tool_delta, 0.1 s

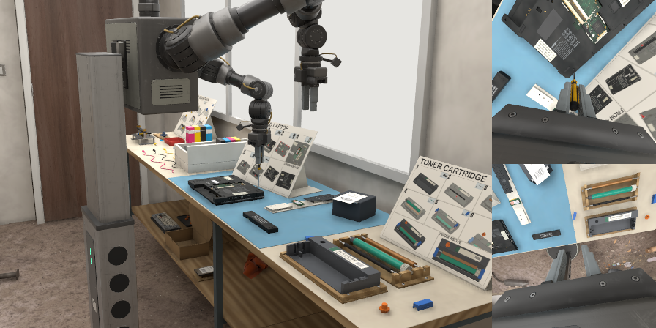R 195 216 1611, 0 100 0, 48 0 -88, 30. L 55 502 2094, 0 100 0, 51 0 86, 14. Base. Camera 1457, 0 24 97, 100 0 0

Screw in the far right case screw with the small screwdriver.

R501500500 L501498502499499562486 B500500500
